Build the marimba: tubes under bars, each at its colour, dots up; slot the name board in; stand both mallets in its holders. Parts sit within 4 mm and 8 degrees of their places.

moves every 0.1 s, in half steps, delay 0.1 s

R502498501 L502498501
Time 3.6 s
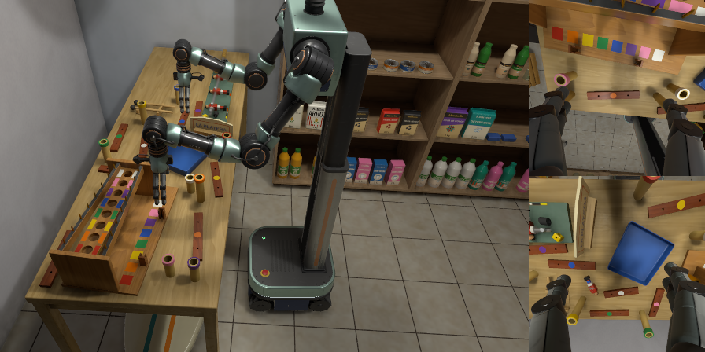C542 R428750642500600500503500400126t500425646i512574647m488574647e504717645 L427750507500600500497500600126t500575645i512426647m488426647e504712513

B499500498
B497501492
B494503485
B491504477
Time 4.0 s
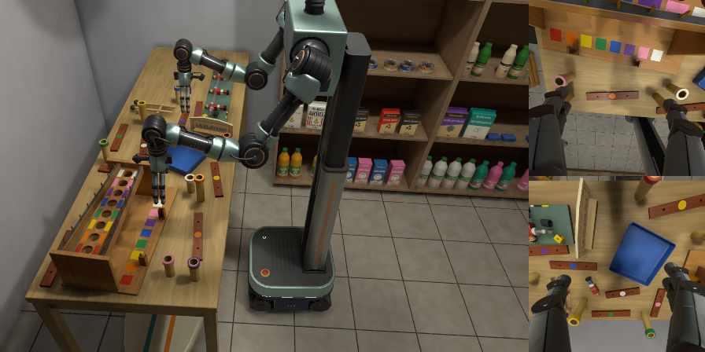C542 R429750644500600500501500400126t500425646i512574647m488574647e505717646 L426750509500600500499500600126t500575645i512426647m488426647e504712514

B488505470
L506496501 B485507462
B482508456
B480509449
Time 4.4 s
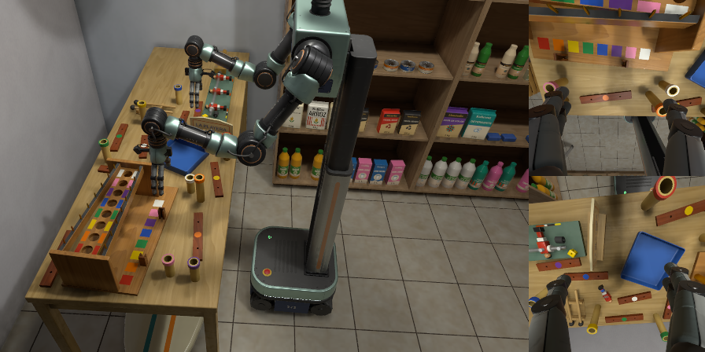C542 R441750655500600500491500400126t500425646i512574647m488574647e514717648 L424750520500600500509500600126t500575645i512426647m488426647e502712517

B478510444
B476512437
B474513433
B473514428
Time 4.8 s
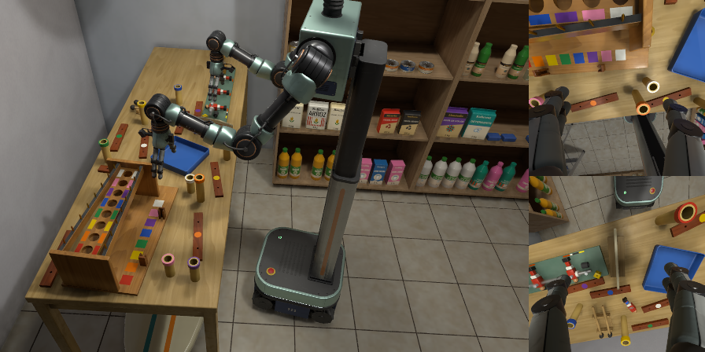C542 R463750670500600500474500403126t500425646i512574647m488574647e534717651 L423750541500600500526500597126t500575645i512426647m488426647e499712524

B471514425
B470515422
B469516419
B469516419
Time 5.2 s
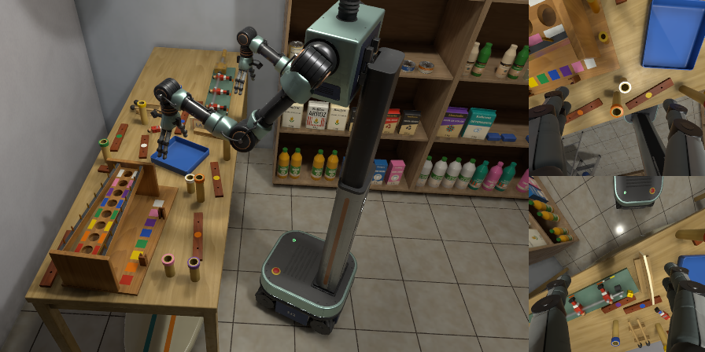C542 R496750684500600500452500412126t500425646i512574647m488574647e560717649 L428750568500600500548500588126t500575645i512426647m488426647e497712533

B468516416
B468516416
B468516417
B469515419
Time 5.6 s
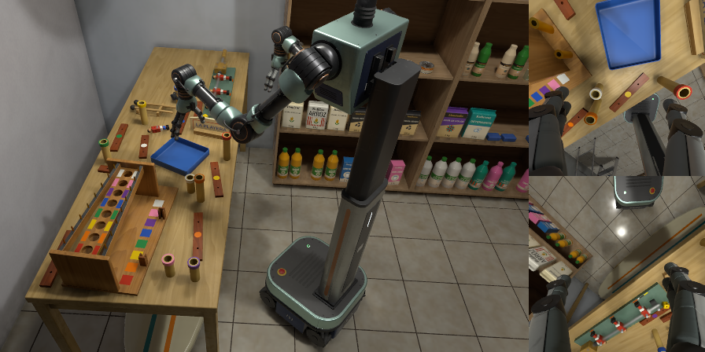C542 R535750691500600500432500427126t500425646i512574647m488574647e587717641 L439750595500600500568500573126t500575645i512426647m488426647e498712544

B470515422
B470515422
B472514427
B474513431
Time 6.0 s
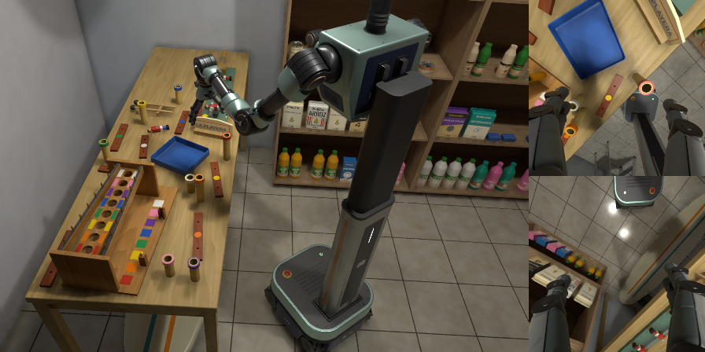C542 R572750687500600500416500445126t500425646i512574647m488574647e611717626 L456750617500600500584500555126t500575645i512426647m488426647e501712554

B475512434
B477511440
B478510445
B481509452
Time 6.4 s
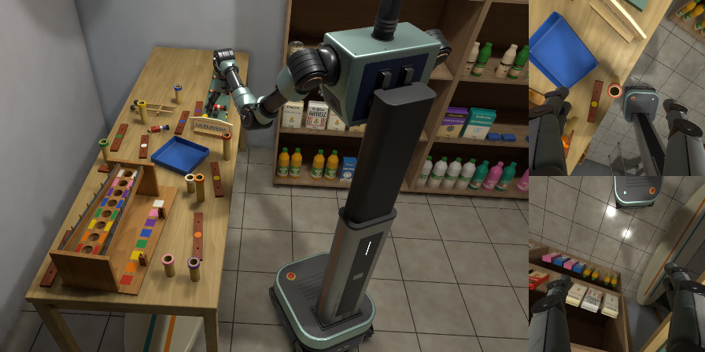C542 R600750678500600500407500462126t500425646i512574647m488574647e628717611 L473750632500600500593500538126t500575645i512426647m488426647e505712562

B484508458
B487506465
B489505472
B492503480
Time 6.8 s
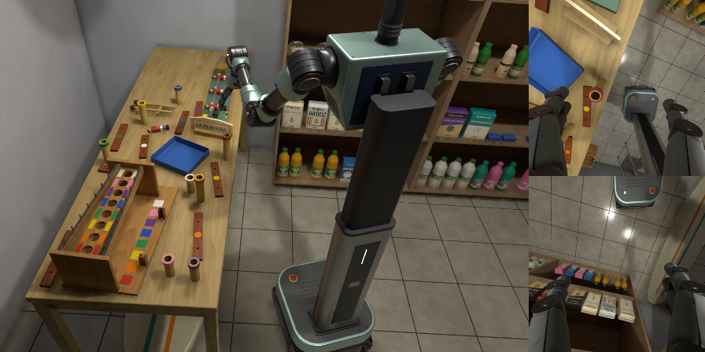C542 R617749670500600500404500474126t500425646i512574647m488574647e637717598 L485750639500600500596500526126t500575645i512426647m488426647e509712566

B495502488
B498501496
hold
hold
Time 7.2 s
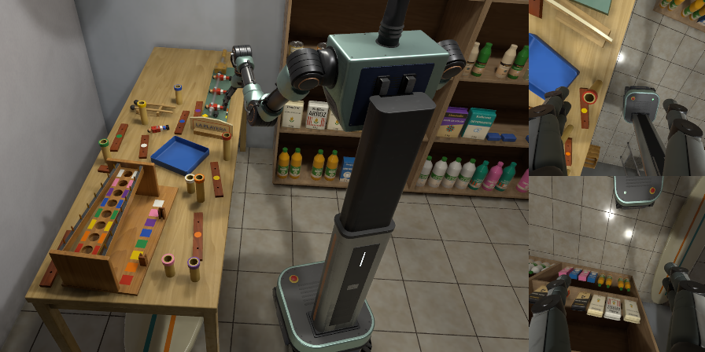C542 R621750668500600500403500477126t500425646i512574647m488574647e639717594 L488750641500600500597500523126t500575645i512426647m488426647e510712567

hold
hold
hold
R502502496 L502500496
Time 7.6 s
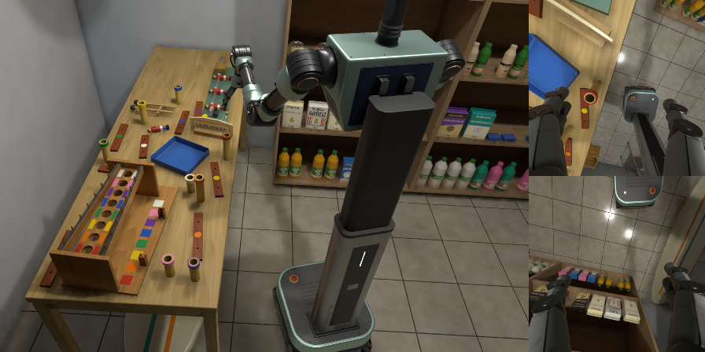C542 R621750668500600500403500477126t500425646i512574647m488574647e639717594 L488750641500600500597500523126t500575645i512426647m488426647e510712567

R501512498e500512504 L501510498e500512504
R501520498e500520504 L501520498e500520504
R501516498e500518504 L501516498e500518504
hold
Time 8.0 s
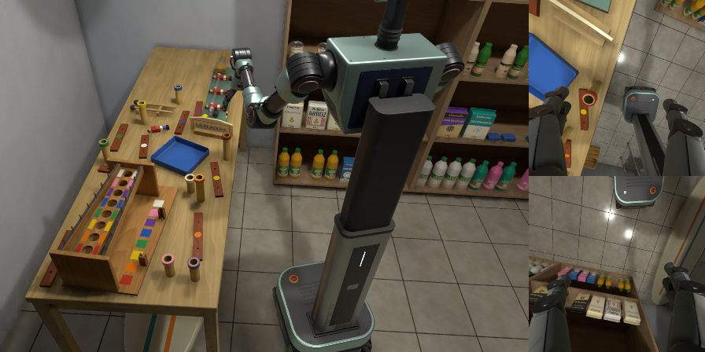C542 R621753667500600500403500477126t500425646i512574647m488574647e639720594 L488753641500600500597500523126t500575645i512426647m488426647e510715567

hold
hold
hold
hold
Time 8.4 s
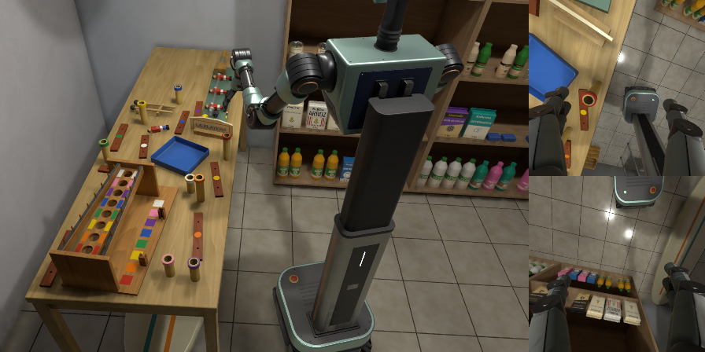C542 R621753667500600500403500477126t500425646i512574647m488574647e639720594 L488753641500600500597500523126t500575645i512426647m488426647e510716567

L494508490500504500500t500493500i500507500m500507500
L484518478500508500500t500488500i500512500m500512500
L470530459500512500500t500488500i500512500m500512500
L458540446500516500500t500490500i500511500m500511500
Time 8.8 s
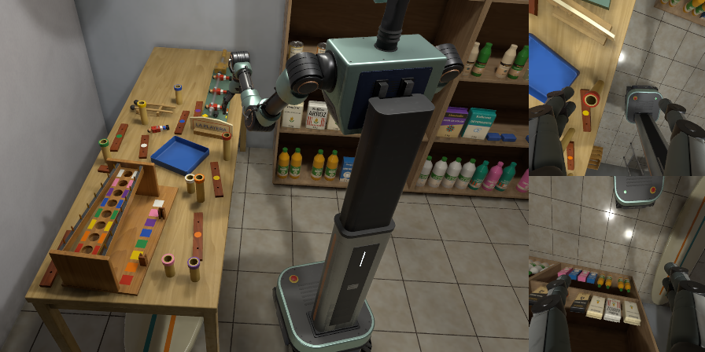C542 R621753668500600500403500477126t500425646i512574647m488574647e639720594 L485756638500600500598500519114t500566646i512435647m488435647e508716565

L454546442500518500500t500493500i500511500m500511500
L455546444502520501500t500495500i500511500m500511500
L464540456502516501500t500495500i500511500m500511500
L476534469500510500500t500494500i500511500m500511500
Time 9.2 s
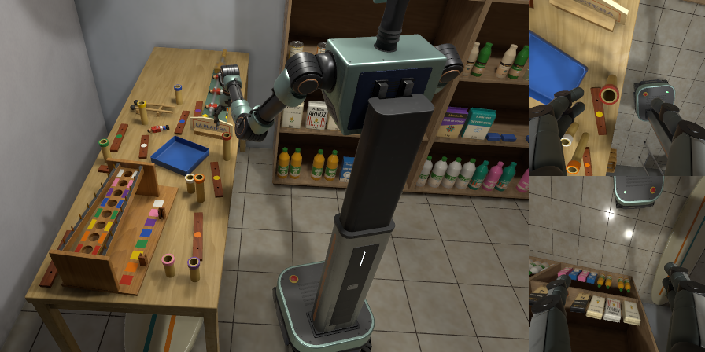C542 R620753667500600500403500477126t500425646i512574647m488574647e639720594 L475766626500600500600500506092t500558646i512448647m488448647e501718552

L491526484t500493500i500511500m500511500
L499520493t500492500i500511500m500511500
L504510497t500491500i500510500m500510500
L503502499t500491500i500505500m500505500
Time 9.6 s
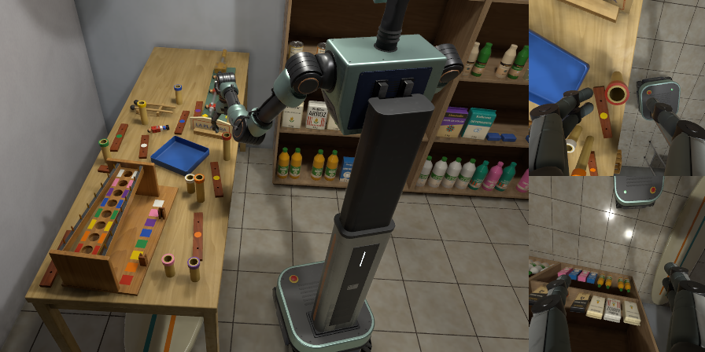C542 R620753668500600500403500477126t500425646i512574647m488574647e639720594 L473771623500600500600500503075t500551646i512459647m488459647e499718548

Lt500491500i500504500m500504500
Lt500491500
Lt500499499i500503499m500503499
Lt500490498i500510498m500510498
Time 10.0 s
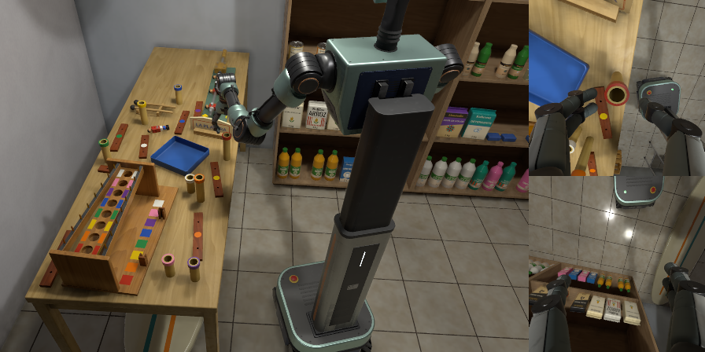C542 R620753667500600500403500477126t500425646i512574647m488574647e639720594 L473772623500600500600500503057t500539646i512465647m488465647e499718548

Lt500497500i500502500m500502500
R503498499 Lt500489498i500506499m500506499
Lt500501501i500495501m500495501
hold
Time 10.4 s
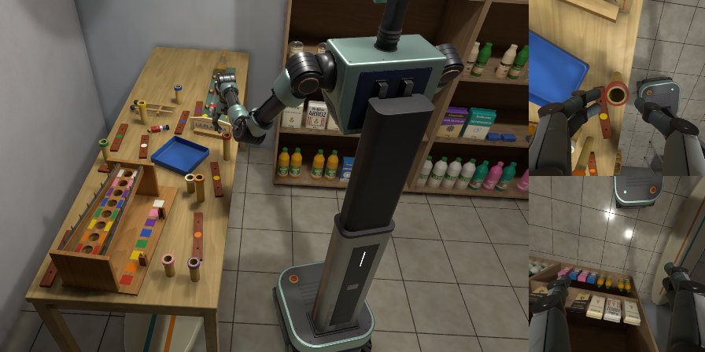C542 R621753668500600500403500477126t500425646i512574647m488574647e639720594 L473772623500600500600500503044t500532645i512471646m488471646e499718548

L504496497
Lt500502500
L502496496
hold
hold
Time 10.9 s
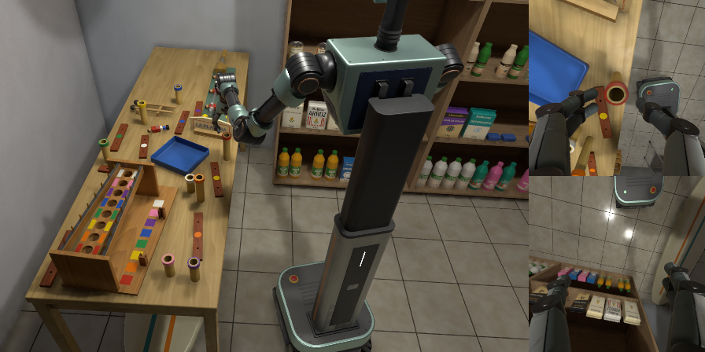C542 R621753668500600500403500477126t500425646i512574647m488574647e639720594 L473772623500600500600500503052t500535646i512466647m488466647e499718548

hold
L504516497
L504532497t500496500i500504500m500504500
L504536497t500495500i500505500m500505500
L501528498502502501500t500495500i500505500m500505500
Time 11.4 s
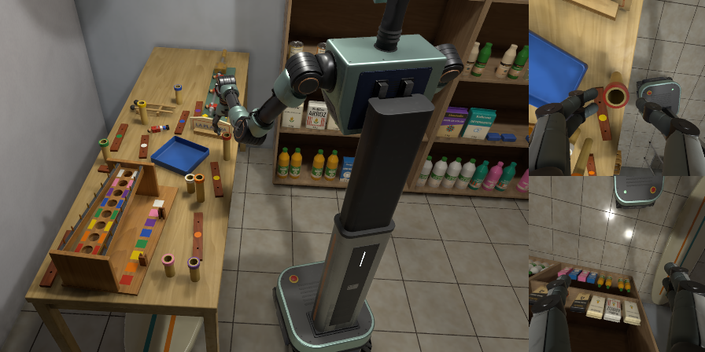C542 R621753668500600500403500477126t500425646i512574647m488574647e639720594 L473774623500600500600500503052t500535645i512466647m488466647e500719548

L501516498t500495500i500505500m500505500
L502506496500500500500t500495500i500505500m500505500
Lt500495500i500505500m500505500
Lt500495500i500505500m500505500
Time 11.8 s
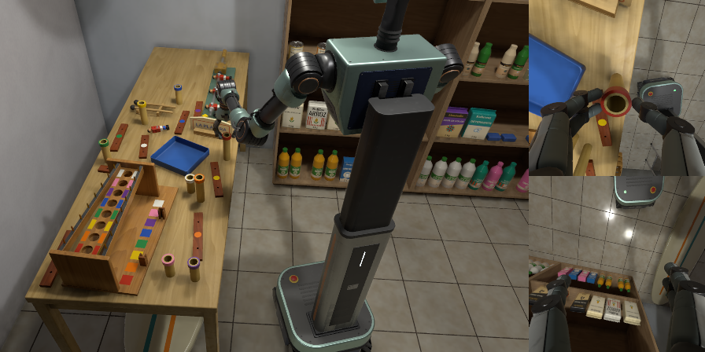C542 R621753668500600500403500477126t500425646i512574647m488574647e639720594 L473780623500600500600500502041t500530646i512472647m488472647e501719548

Lt500500499i500500499m500505500
Lt500497499i500503499m500502499
Lt500492497i500506498m500505498
Lt500487497i500509498m500507498
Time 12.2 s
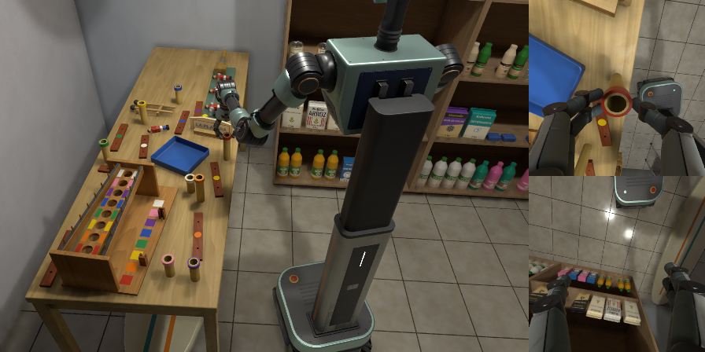C542 R621753668500600500403500477126t500425646i512574647m488574647e639720594 L473780623500600500600500503036t500528645i512474646m488475647e501719548

L503494499
L504480497m500508498
L499464497i500509498
L489444492500506500500
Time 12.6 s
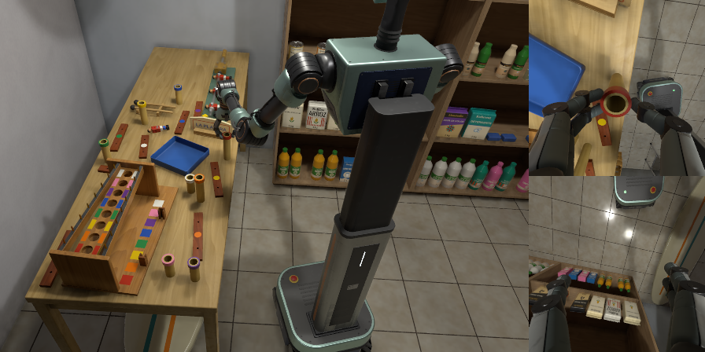C542 R621753668500600500403500477126t500425646i512574647m488574647e639720594 L474779623500600500600500503034t500526645i512474646m488475647e501719548

L478426486500512500500
L469412481500514500500
L466410482501516498500
L470422484501514498500
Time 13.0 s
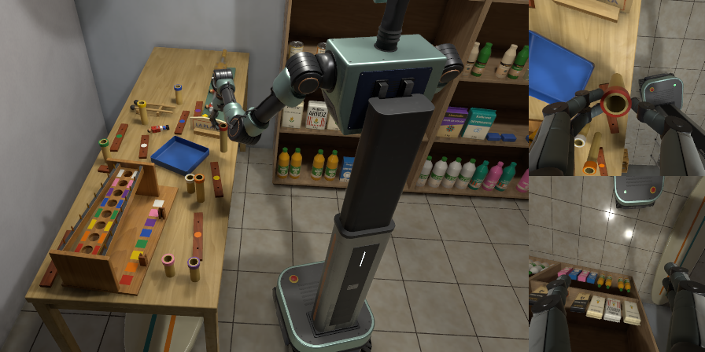C542 R621753668500600500403500477126t500425646i512574647m488574647e639720594 L469764621500600500600500496034t500526645i512474646m488475647e494715545

L478436486500512500500
L487452491499508502500
L492470494499504502500
L497484496500502500500
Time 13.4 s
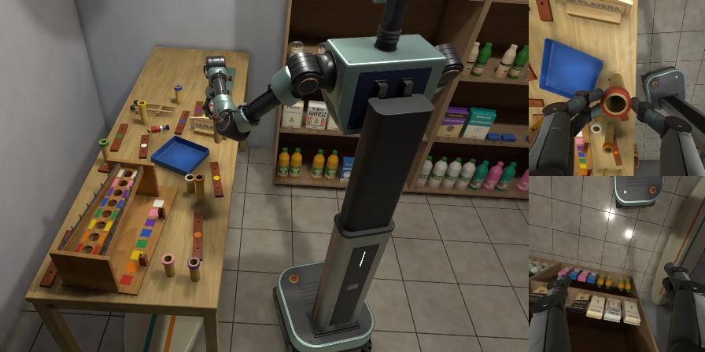C542 R620753668500600500403500477126t500425646i512574647m488574647e639720594 L463750618500600501599500486034t500526645i512474646m488475647e485709543

hold
hold
hold
B498502502
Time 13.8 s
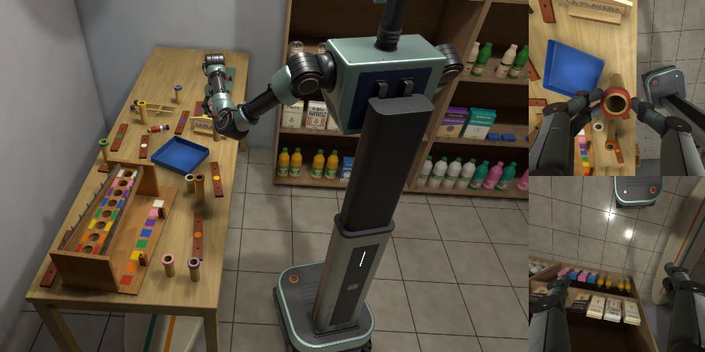C542 R621753668500600500403500477126t500425646i512574647m488574647e639720594 L463749618500600501599500486034t500526645i512474646m488475647e484708543

B493509509
B485518519
B477528529
B469535538
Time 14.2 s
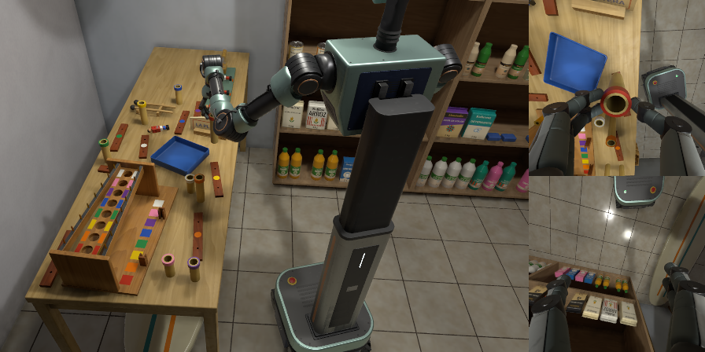C542 R615754666500600499403499474126t500425646i512574647m488574647e634720591 L459748612499600500599501488034t500526645i512474646m488475647e481708536

B463542545
B460545549
B459547551
B457548552
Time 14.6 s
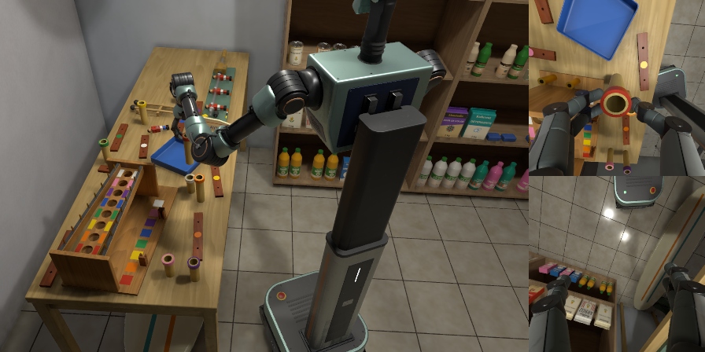C542 R583753645500600500408500462126t500425646i512574647m488574647e613721576 L435749572500600501600500501034t500526645i512474646m488475647e468708501

B459545550
B463541546
B467538542
B474530533
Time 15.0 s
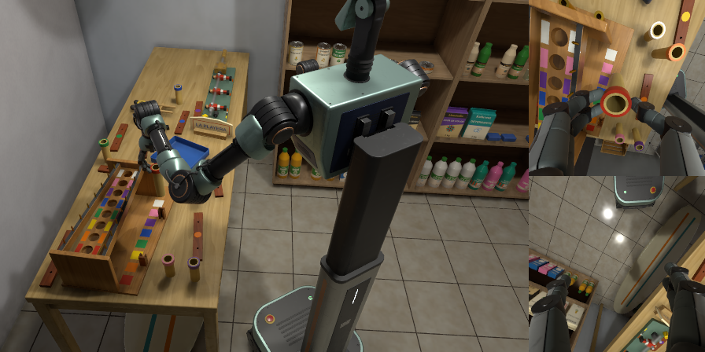C542 R550753619500600500415500448126t500425646i512574647m488574647e590720555 L415749524500600501599500517034t500526645i512474646m488475647e459708459

B480523525
B488514515
hold
hold
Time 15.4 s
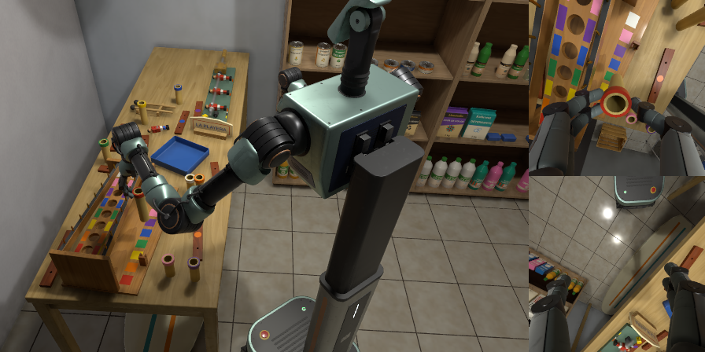C542 R535753603500600500419501442126t500425646i512574647m488574647e580720543 L408749497500600501597500524034t500526645i512474646m488475647e457709437

hold
hold
hold
L500498487500500500500
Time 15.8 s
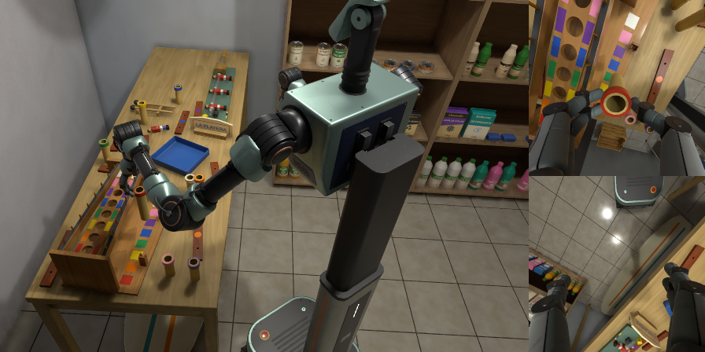C542 R536754605500600500419500442126t500425646i512574647m488574647e580720543 L409749500500600500597500524034t500526645i512474646m488475647e457709437

hold
L503496499
hold
hold
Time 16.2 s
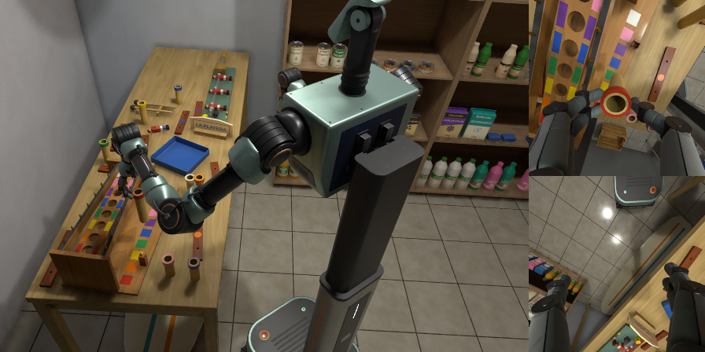C542 R535753603500600500419500441126t500425646i512574647m488574647e580720543 L408749497500600500597500524034t500526645i512474646m488475647e457708437

L498482490499502497500
L491464475500506496500
L480442457501510494500
L472424446501514489500
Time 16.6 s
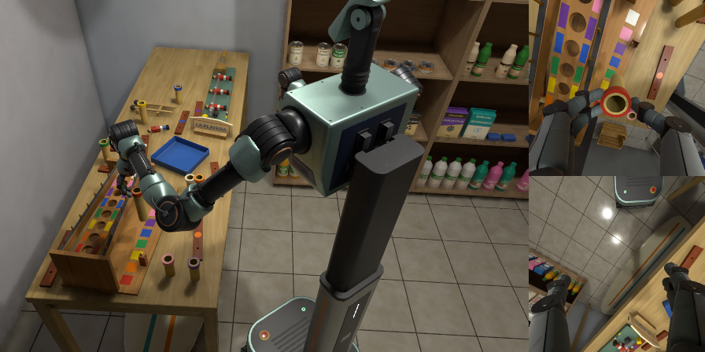C542 R535753604500600500419500442126t500425646i512574647m488574647e580720543 L407745496502600500597499522034t500526645i512474646m488475647e455706435

L465412438504516488500
L460414435505514491500
L447432433502512496500
L438456433498508504500
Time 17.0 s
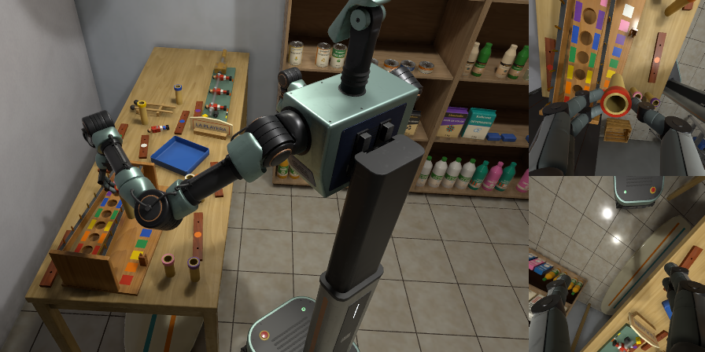C542 R535753604500600500419500441126t500425646i512574647m488574647e580720543 L399728483509600502599491512034t500526645i512474646m488475647e445691425

R503498499 L429482428496504507500
L421504422494504511500
L431522425497502510500
L445532432500502509500
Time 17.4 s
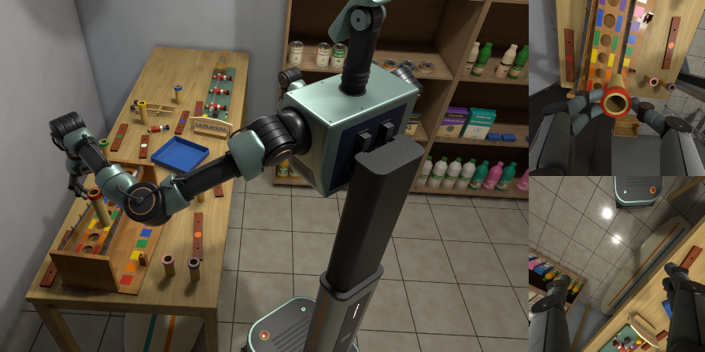C542 R535753604500600500419500442126t500425646i512574647m488574647e580720543 L383724468505600499600495507034t500526645i512474646m488475647e442682421

L464538449501502507500
L480536469501500507500
L494530486
L502524496
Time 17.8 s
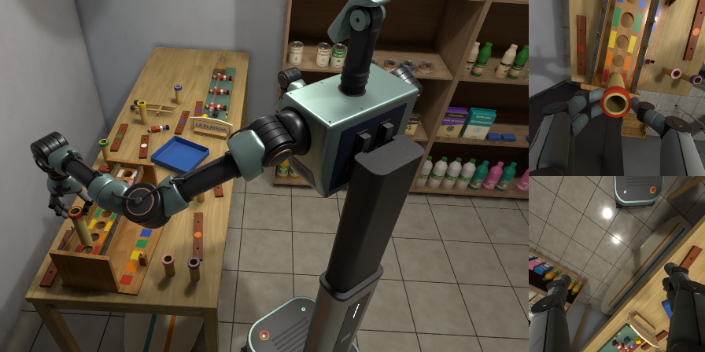C542 R535753603500600500419500442126t500425646i512574647m488574647e580720543 L373732457501600500600499506034t500526645i512474646m488475647e443681418

L504514500
hold
hold
hold
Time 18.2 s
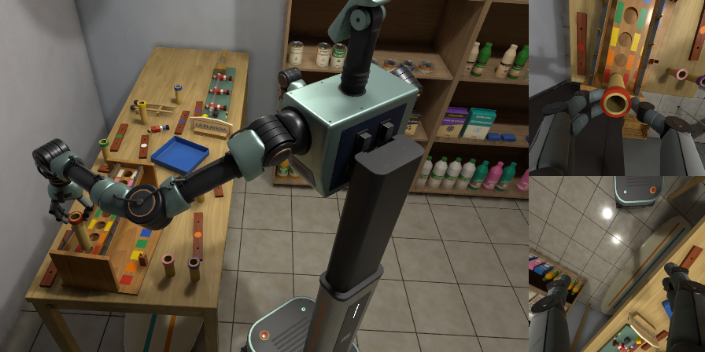C542 R535753604500600500419500442126t500425646i512574647m488574647e580720543 L373736456500600500600500506034t500526645i512474646m488475647e443682418

hold
hold
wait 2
L506496501
hold
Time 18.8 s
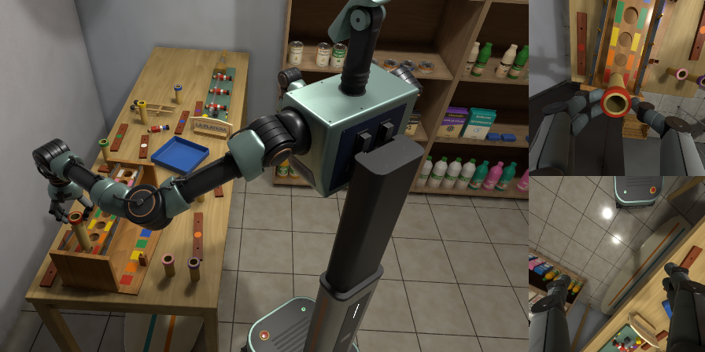C542 R535753604500600500419500442126t500425646i512574647m488574647e580720543 L373736456500600500600500506034t500526645i512474646m488475647e443682418

L505496498
hold
hold
L505504496
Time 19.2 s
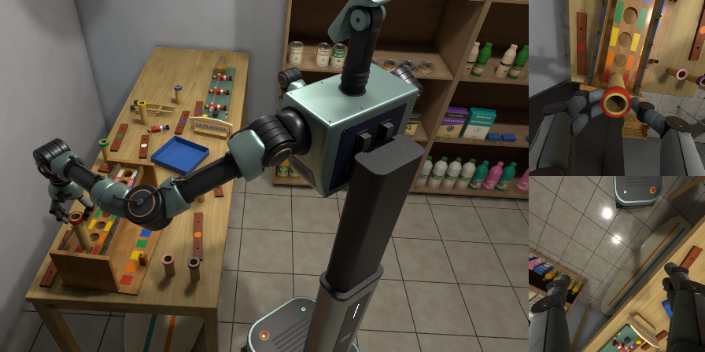C542 R535753604500600500419500442126t500425646i512574647m488574647e580720543 L373736456500600500600500506034t500526645i512474646m488475647e443682418

L503510495502500501500
L503514495
L504516497
L505520498
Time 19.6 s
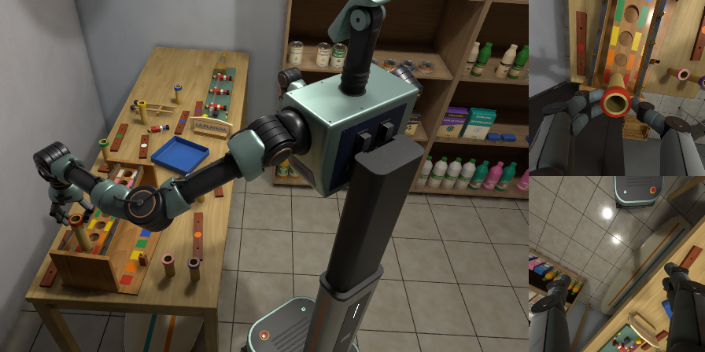C542 R535753604500600500419500442126t500425646i512574647m488574647e580720543 L373738456499600500600501506034t500526645i512474646m488475647e444682417

L504526500
L504544500
L503558499
L504570500
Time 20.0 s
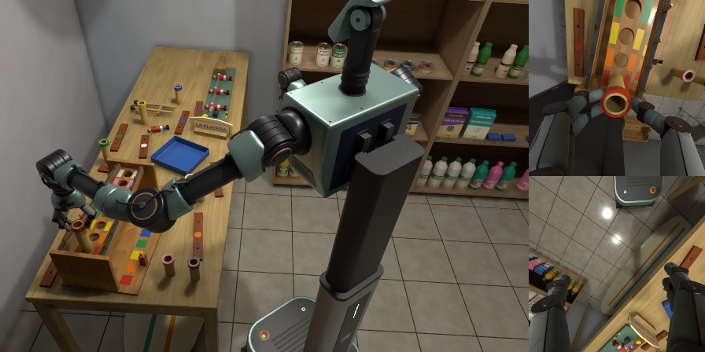C542 R535753604500600500419500442126t500425646i512574647m488574647e580720543 L373746456499600500600500506034t500526645i512474646m488475647e445686419

L504572500
L505572498
L504568500
L504552500
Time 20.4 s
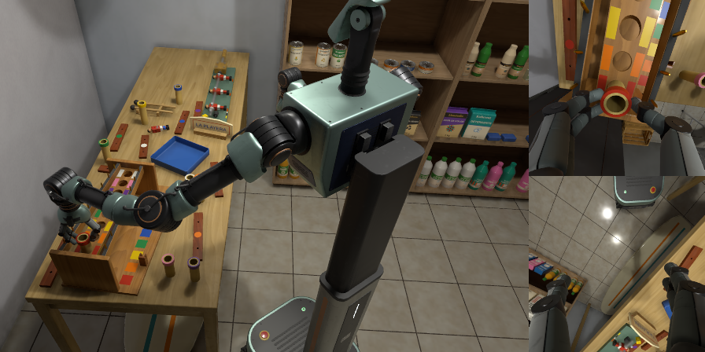C542 R535753604500600500419500442126t500425646i512574647m488574647e580720543 L373762456500600500600500506034t500526645i512474646m488475647e447693425

L503534499t500492498i500507499m500507498
L504516497t500497499i500502499m500502499
L505504498t500501500i500499500m500499500
Lt500502500i500498500m500498500
